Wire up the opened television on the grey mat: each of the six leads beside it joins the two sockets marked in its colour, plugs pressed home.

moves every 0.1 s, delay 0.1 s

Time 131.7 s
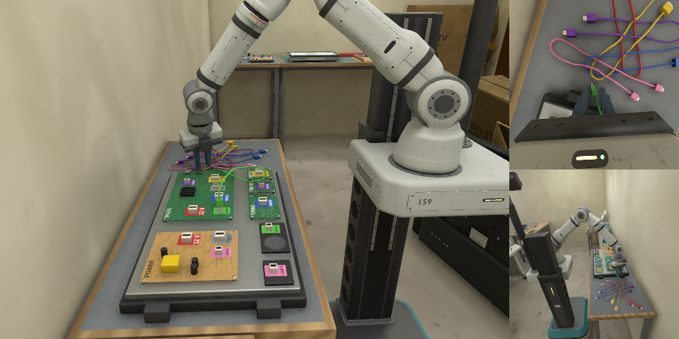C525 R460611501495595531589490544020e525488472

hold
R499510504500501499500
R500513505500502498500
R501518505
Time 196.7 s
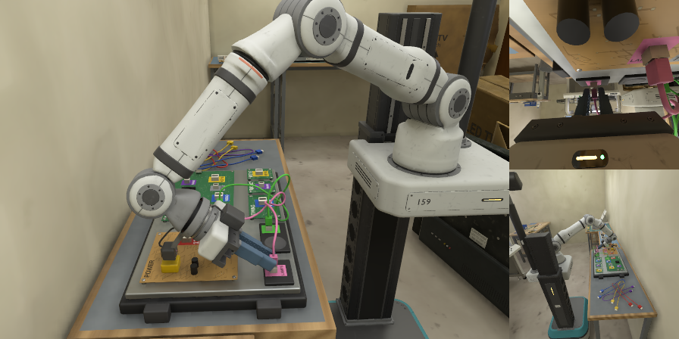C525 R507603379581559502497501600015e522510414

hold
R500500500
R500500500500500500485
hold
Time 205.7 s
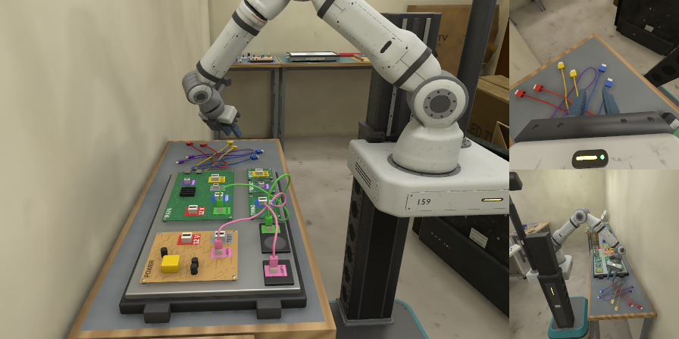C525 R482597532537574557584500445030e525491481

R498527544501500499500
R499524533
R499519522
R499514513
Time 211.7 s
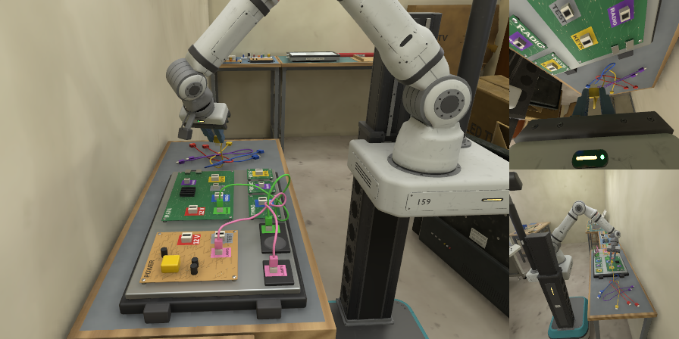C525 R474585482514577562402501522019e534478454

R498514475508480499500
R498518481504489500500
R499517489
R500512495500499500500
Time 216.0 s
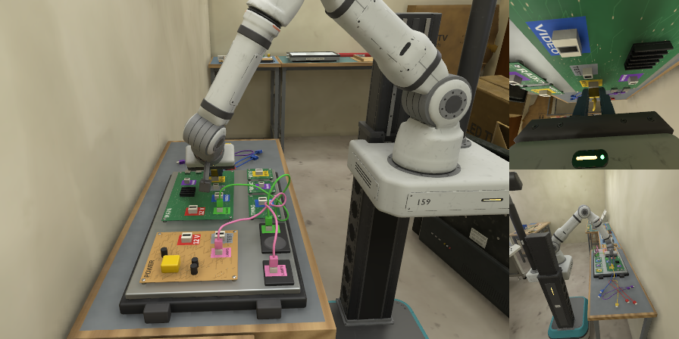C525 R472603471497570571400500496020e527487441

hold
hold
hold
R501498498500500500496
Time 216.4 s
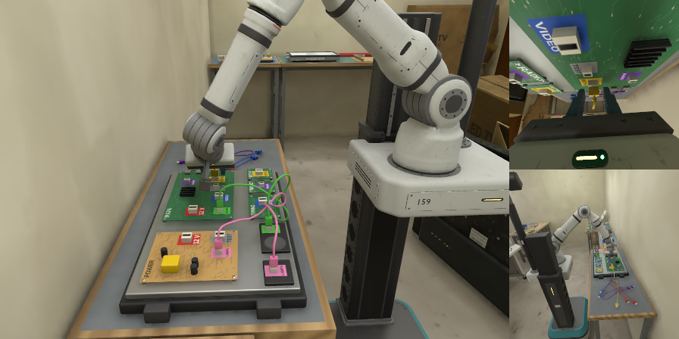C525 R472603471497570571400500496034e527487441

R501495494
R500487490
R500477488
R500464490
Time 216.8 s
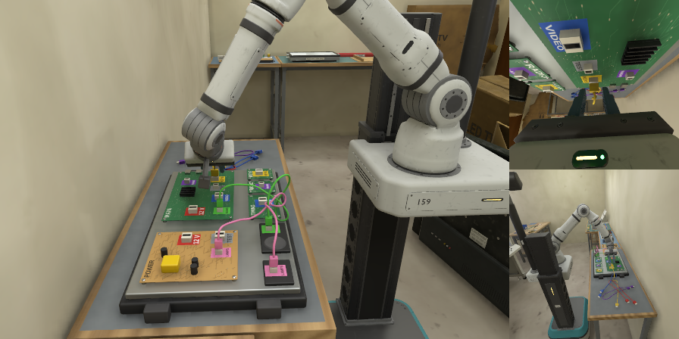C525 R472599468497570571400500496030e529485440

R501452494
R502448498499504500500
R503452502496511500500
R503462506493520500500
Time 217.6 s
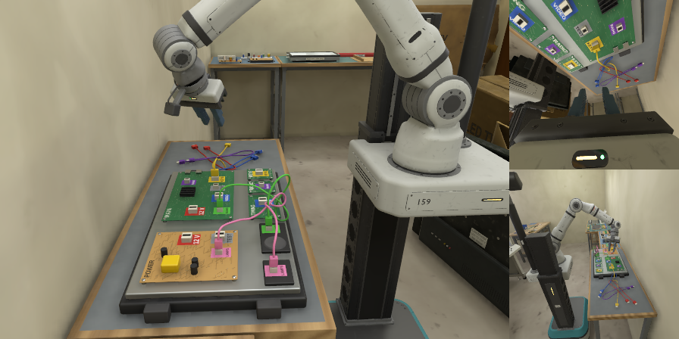C525 R474568469525582552410500543030e540473449

R504496511489537509500
R504499511490537510500
R504500511492537512500
R504500511494537513500
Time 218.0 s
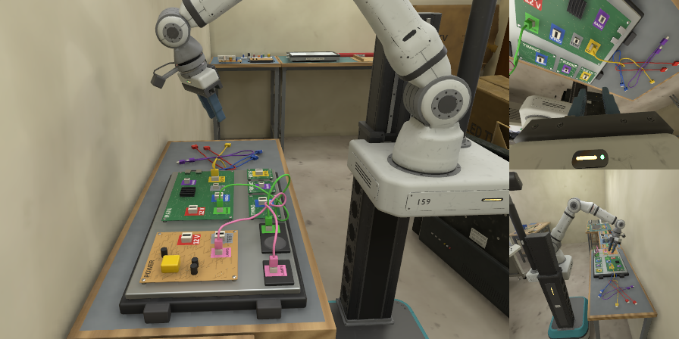C525 R476567474532592520447500585030e540473459

R504501512495536513500
R504502512497536514500
R504503513500537514500
R505503513502536514500
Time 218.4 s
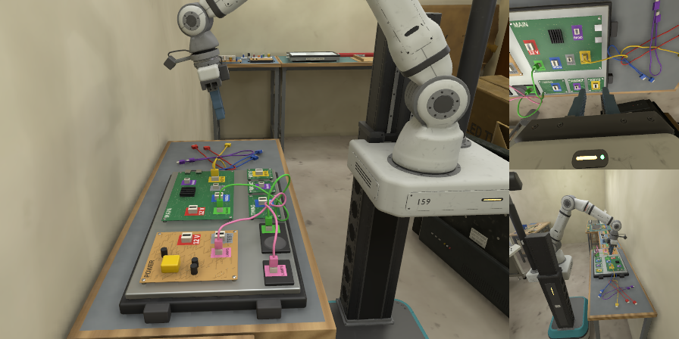C525 R478567479517598500500500600030e548468466

R505504514504536514500
R505505514505536513500
R505505515507535512500
R505506515508533511500
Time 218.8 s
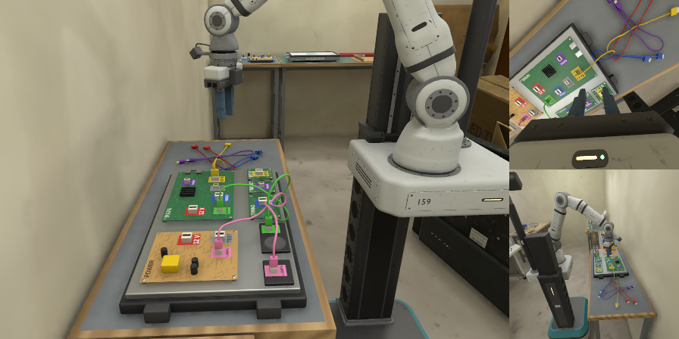C525 R480569485497600502552500585030e558462468

R505507515509532509500
R505507516510532508500
R505508516510531506500
R506508517511530505500
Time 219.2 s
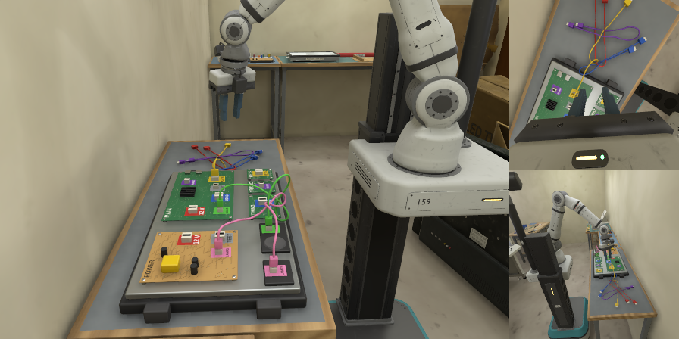C525 R482573492489597519586500551030e562460467

R507509518512530504500
R507511520512531503500
R507513523513533502500
R508515526513534500500
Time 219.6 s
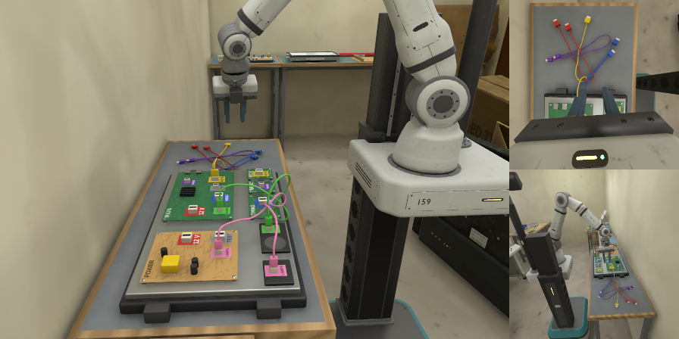C525 R485577501497592539600500507030e558462466

R510517529513534498500
R512520533513534496500
R513524537513533495500
R514528540511531494500
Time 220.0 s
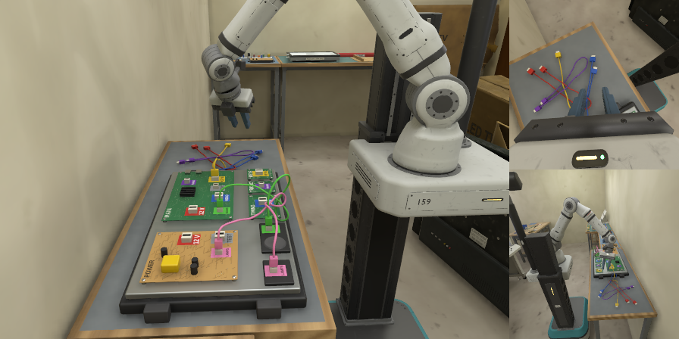C525 R490585514525582551590499457030e543471470

R516531543509528494500
R516533543507522495500
R516535540505514496500
R514532533503507498500
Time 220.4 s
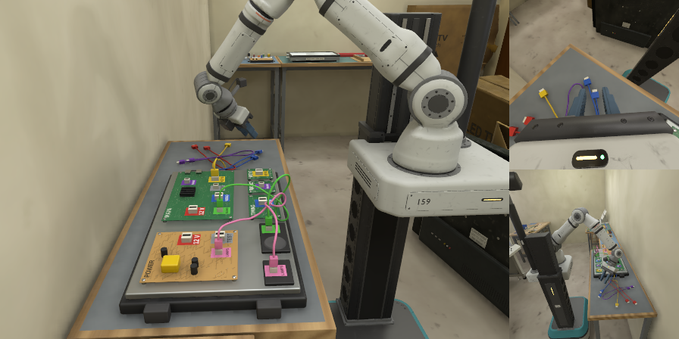C525 R496599533550573546568500426030e529487483

R511527525501503499500
R507520516
R504514509
R502509504
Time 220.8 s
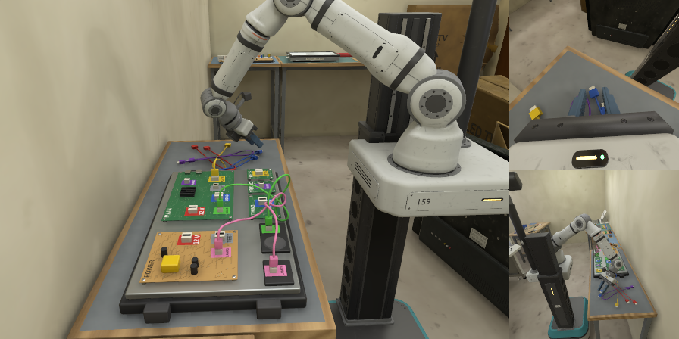C525 R501610543554572545564500423030e525497492

R501505501
hold
R500500500
hold
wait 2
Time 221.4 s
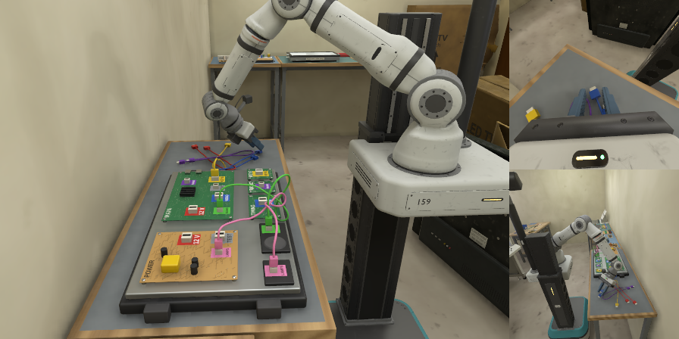C525 R501612543553572545564500423030e524499493

R500500500499498500500
R500500500498497500500
R501500500497494500500
R501501500495491500500
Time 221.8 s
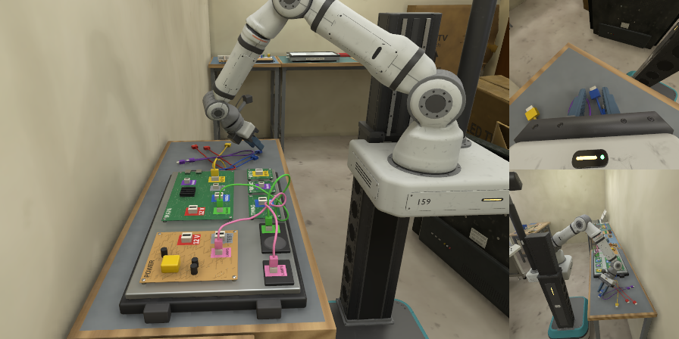C525 R501612543552573545567498426030e524498493

R500502500493488501500
R500503500492487501500
R501504500493488500500
R501504500494490500500
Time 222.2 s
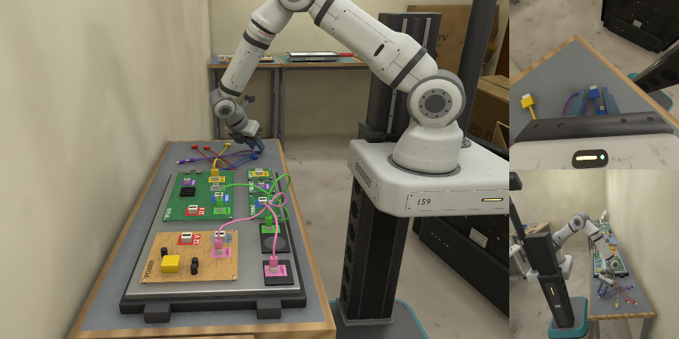C525 R501613544543578546579492439030e527495493

R501505500496493500500
R501504499498496500500
R503503498
R505502497
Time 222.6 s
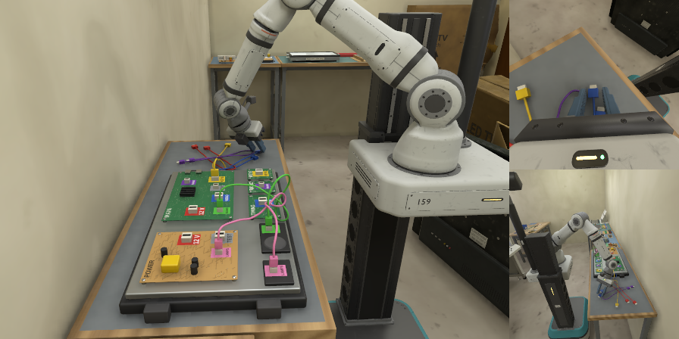C525 R502615543539580546584489448030e528493493

R505502497
R503503498
hold
hold
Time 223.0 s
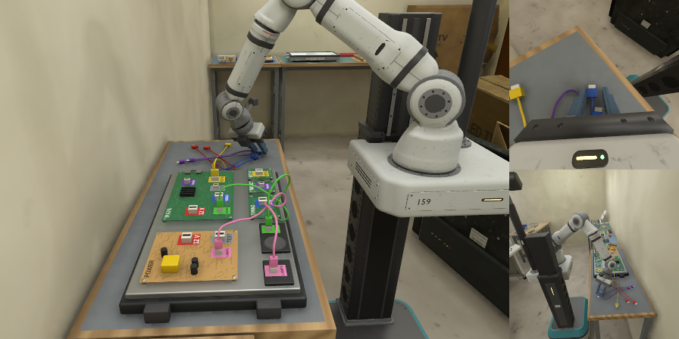C525 R503616542539580546584489448030e528493493

R500500500500500500470
hold
hold
hold
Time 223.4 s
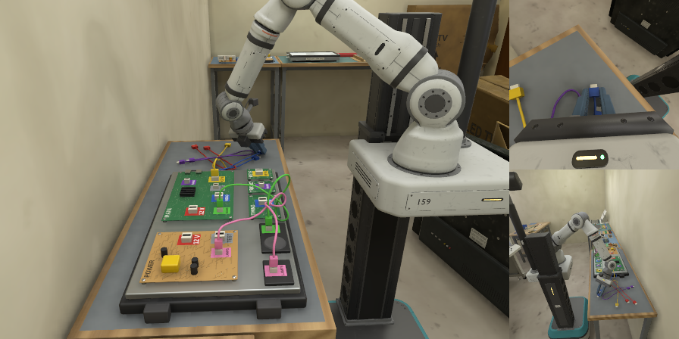C525 R503617542539580546584489448020e528493493

hold
hold
R500494499
R500486498
R499475494499498501500
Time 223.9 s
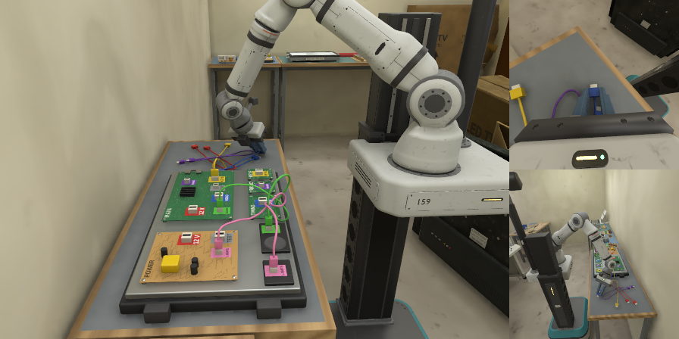C525 R503615542539580546584489448019e528493493

R497466488498494501500
R494462479495485502500
R493463471491475503500
R492468469489469503500
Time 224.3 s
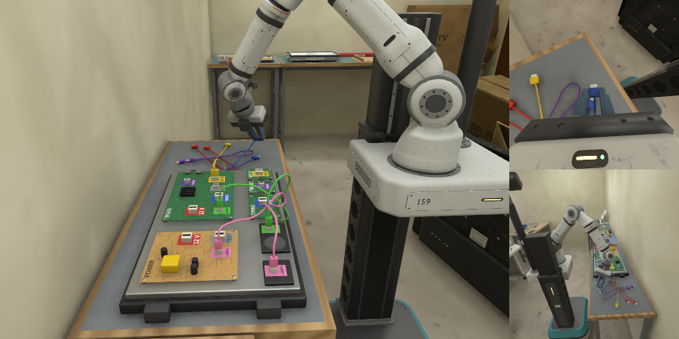C525 R501601535529583547592489463019e536481487

R492474470487467503500
R492480472487467501500
R493484473487468500500
R493487474488469498500
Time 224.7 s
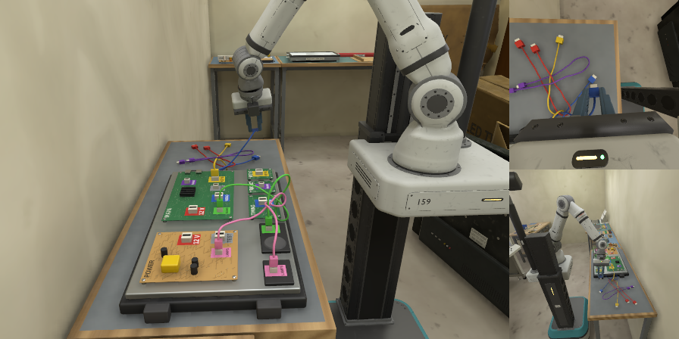C525 R498590522505592539598489514019e551467478

R493488476488469497500
R494489476489469495500
R494490476489469494500
R493491475490468493500
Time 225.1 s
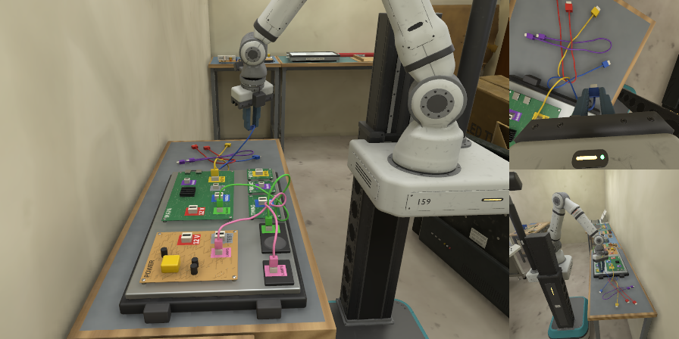C525 R496585512495597523581490558019e559462475

R493491474490467491500
R493492473491466490500
R492493472492465489500
R492493472494464487500
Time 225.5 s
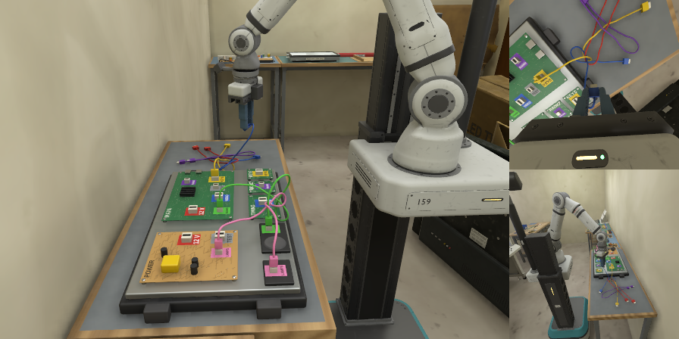C525 R492581500501600508542492590019e559462473

R492494471496463486500
R493495471498463486500
R493495471499463486500
R492497470501463486500
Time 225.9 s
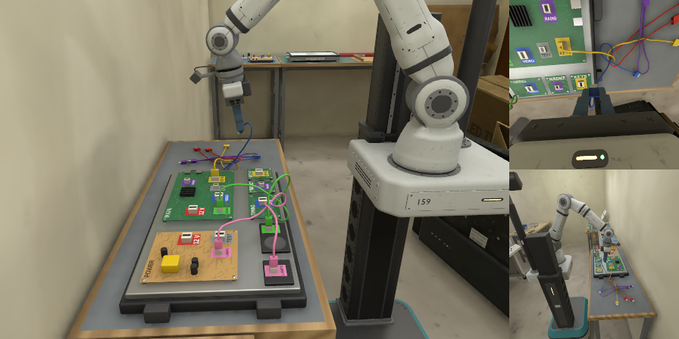C525 R489578487518598509486494599019e553465469

R492498470504463486500
R492499469506464487500
R492499469507464488500
R492501469509464489500
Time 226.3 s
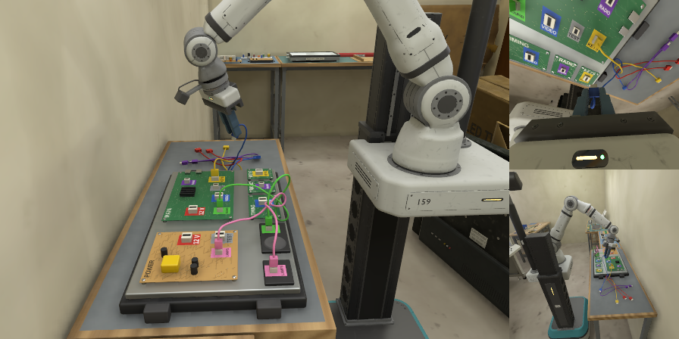C525 R486578474528592528435496576019e545469460

R492503469511464491500
R491506467512464493500
R491509466512465494500
R491515465512468496500
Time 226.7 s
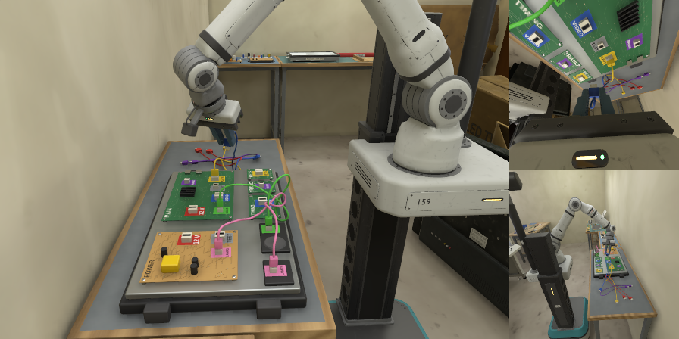C525 R482579460516581556405498530019e542472446

R491520466510473498500
R493524474506483499500
R496525484502493500500
R497520492
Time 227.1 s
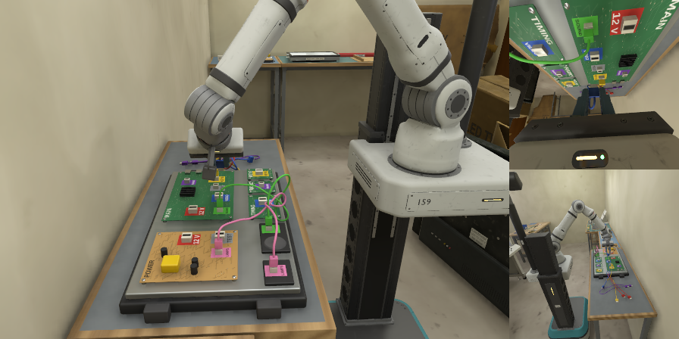C525 R479589447497573568400500496019e539478433

R499513496500500500500
R500507499
R500503500
R500501501
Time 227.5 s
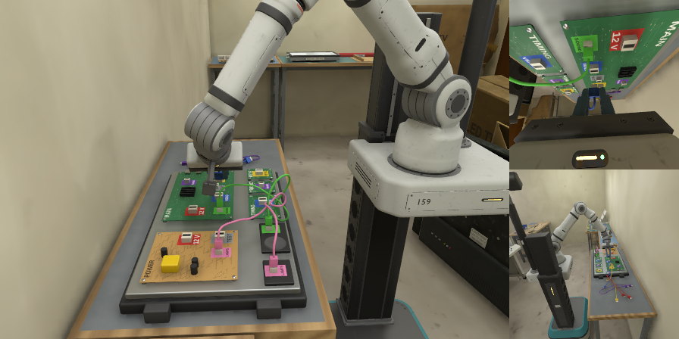C525 R478594445497573569400500496019e536481430

hold
hold
hold
hold
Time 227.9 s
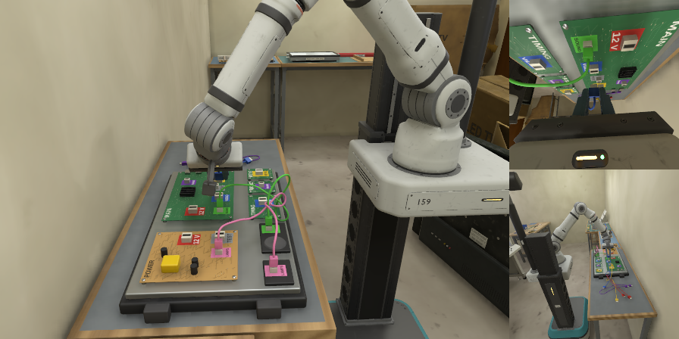C525 R478594446497573568400500496019e536482430

hold
hold
R500503499
R500506498
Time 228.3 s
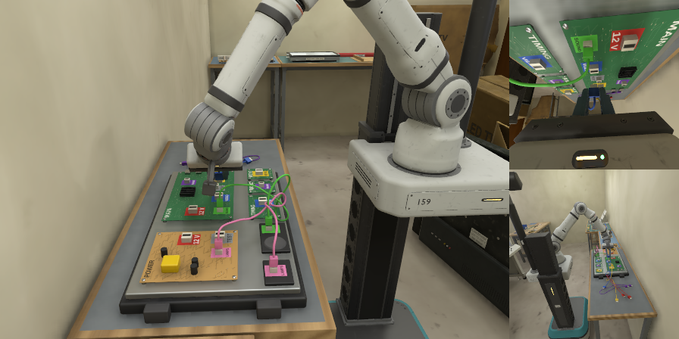C525 R478594446497573568400500496019e536482430

R499509498
R499510498500500499500
R499510499
R499510499
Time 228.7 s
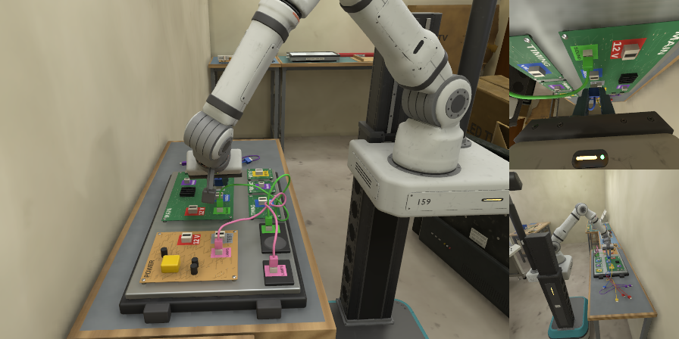C525 R478598445498573569400500496019e534484429

R499507500
hold
hold
hold
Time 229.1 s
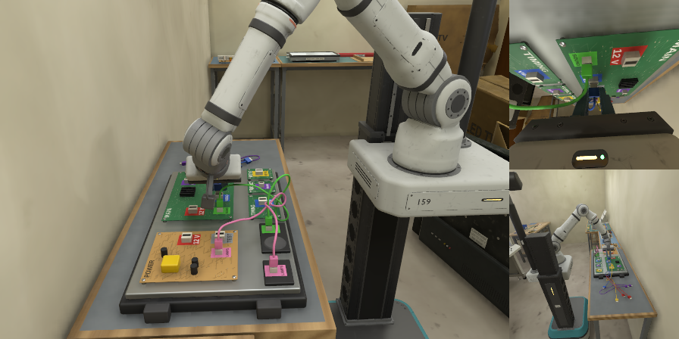C525 R477600445498573568400500496019e532486428

hold
R501500499
hold
R500501500
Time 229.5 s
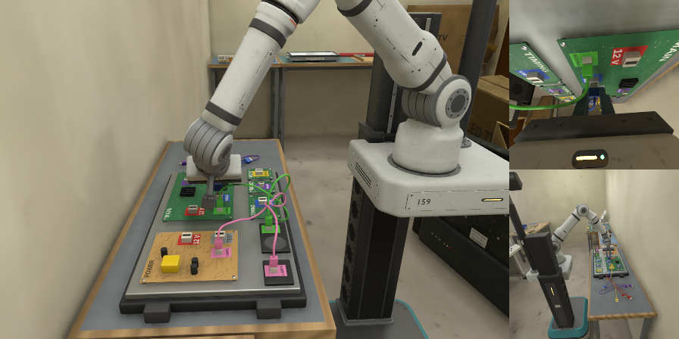C525 R478601444498573568400500496019e532486428

R499503501
R500505501
R500506501
R500506500
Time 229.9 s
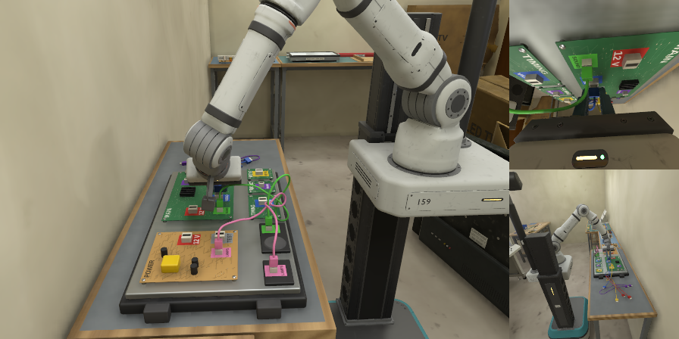C525 R477602445497573569400500496019e532487428

R501506500
hold
hold
R500508500
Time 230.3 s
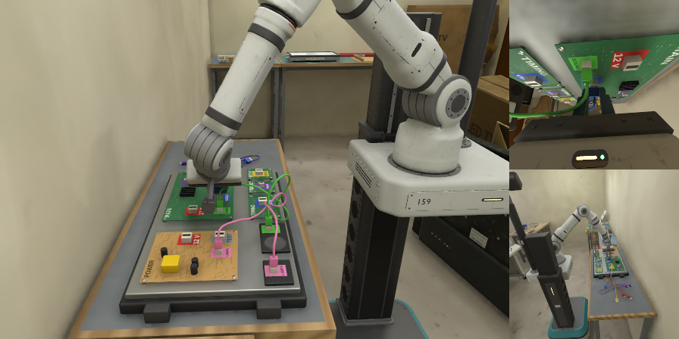C525 R477602445497572569400500496019e531487427

R500510500
R500509500
hold
hold
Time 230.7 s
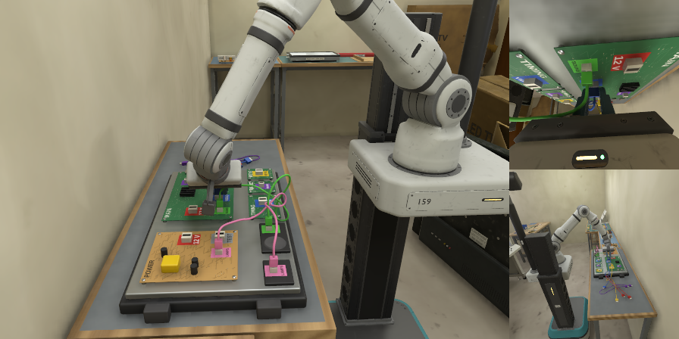C525 R477603445497572569400500496019e531488427

R500505500
R500503500
R500500500
R500498500
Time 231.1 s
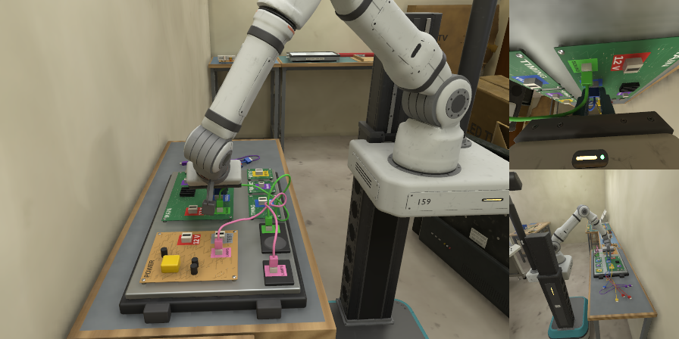C525 R477603445497572569400500496019e531488427

hold
hold
R500502500
R500506500
R500508500
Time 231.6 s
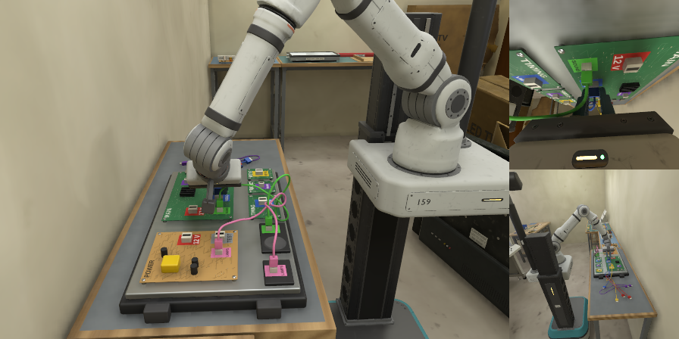C525 R477603445498573568400500496019e531488428

R500510500
hold
hold
R500506500
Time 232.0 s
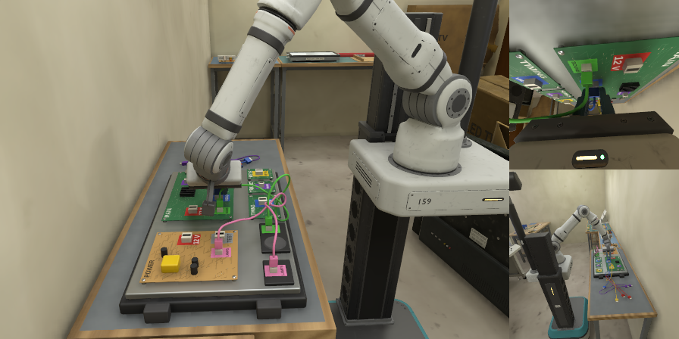C525 R477603445497572570400500496019e531488427

R500502500
hold
R500501500
hold
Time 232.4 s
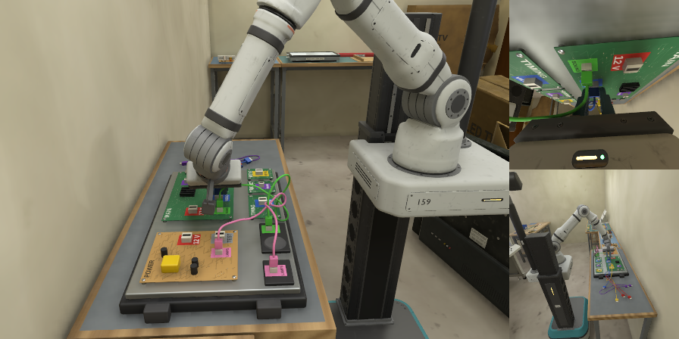C525 R477603445497572569400500496019e531488427

hold
R500501500500500500515
hold
hold
hold
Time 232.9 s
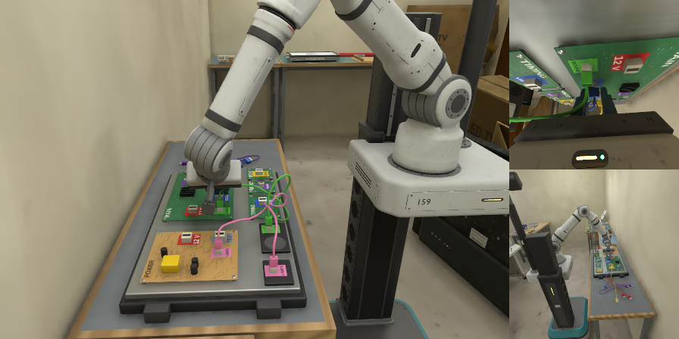C525 R477603445497572569400500496029e531488427

hold
hold
R500498498500500500490
R501494494
R501486491
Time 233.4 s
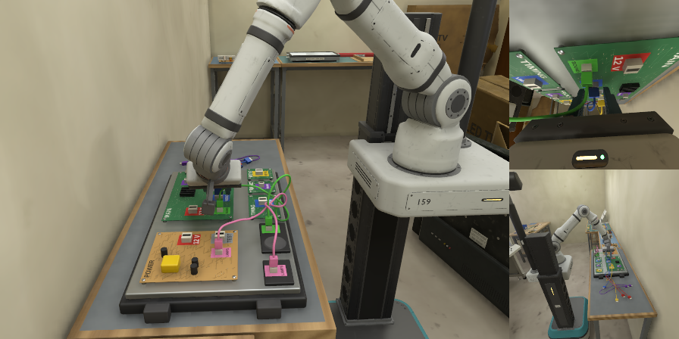C525 R477603444497573569400500496034e531488427

R500477489
R500465491
R499453494
R498447499498502500500
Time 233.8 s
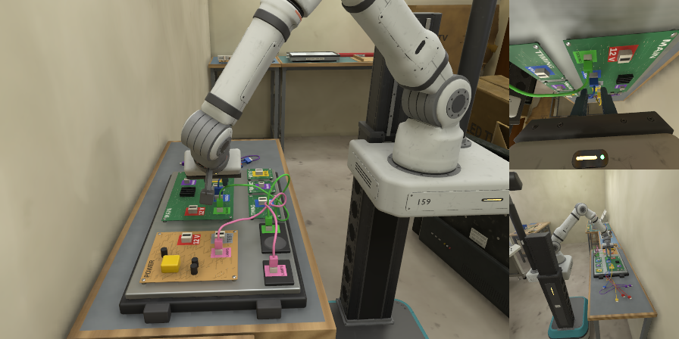C525 R478593440497573569400500496024e536483427

R497448504494506500500
R495458511489512500500
R493471516483519501500
R492484519479524504500
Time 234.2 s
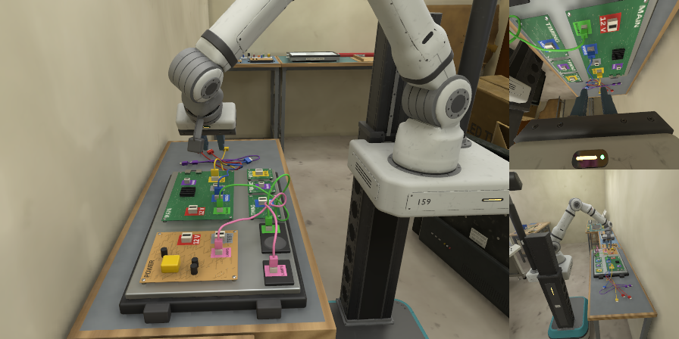C525 R476572442503579562400500505024e545473435

R491492521477527506500
R492498523476528509500
R490502525477528512500
R490505527478528514500
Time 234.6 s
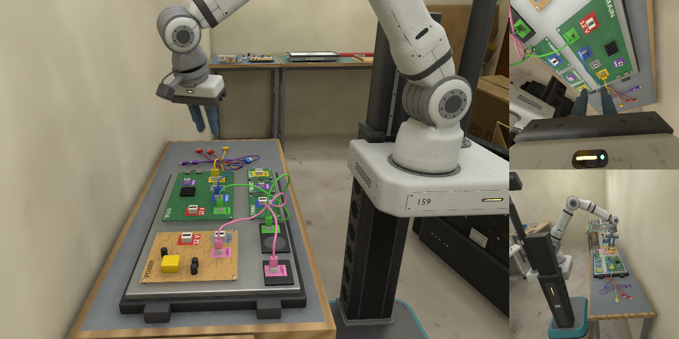C525 R473567451513595528410500543024e546469449

R489508529480528516500
R488511531482527518500
R488514533485526519500
R486516536487525519500
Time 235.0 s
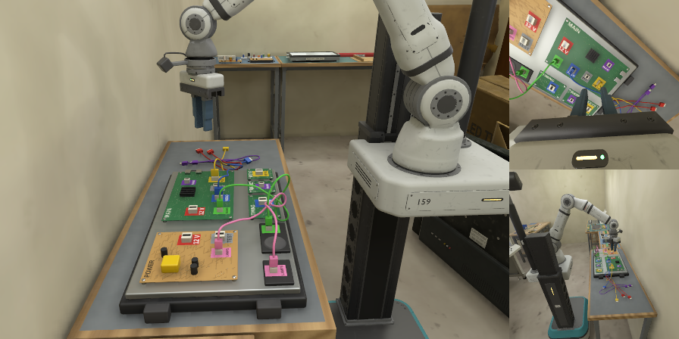C525 R468571464494600495436500576024e551465462

R485518539489524520500
R484520540492522519500
R485521538495519516500
R486521535497515513500
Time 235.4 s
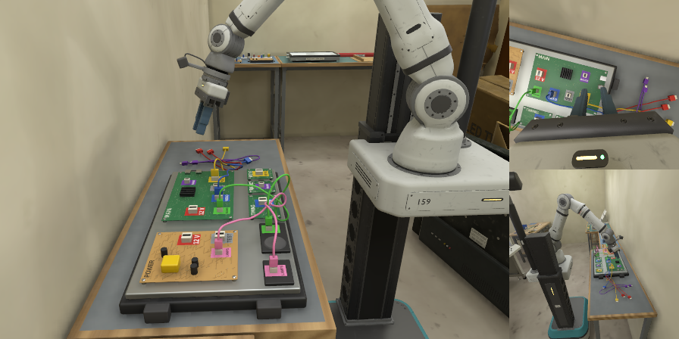C525 R461578480462592486467501594024e552465471

R487520532498512511500
R488518530499510510500
R488519529499509508500
R487522531500508507500
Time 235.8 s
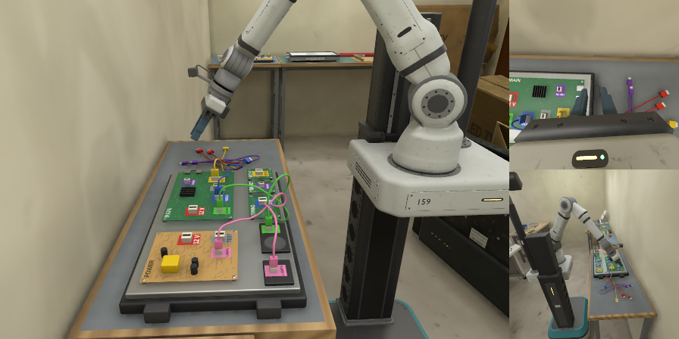C525 R456587495445583492486500599024e547470479

R484525535500507507500
R483528537500507507500
R483531537500505505500
R484530531500503503500
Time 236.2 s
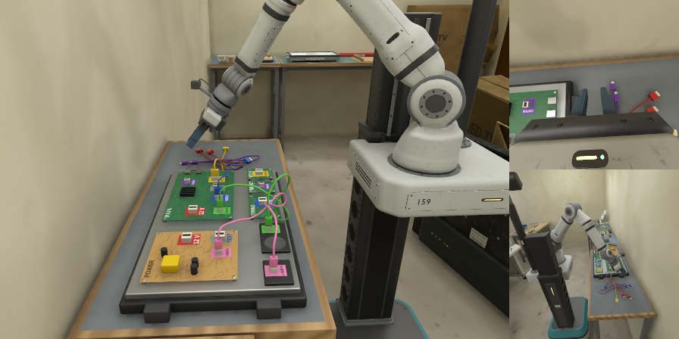C525 R449598510437577498497500600024e538480488

R487525523
R492518514
R495512507
R497508502
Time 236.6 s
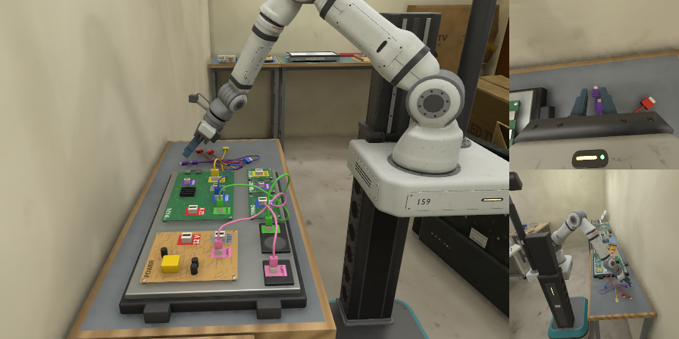C525 R444610521435576500500500600024e531491496

R498504500
R499501500
hold
hold
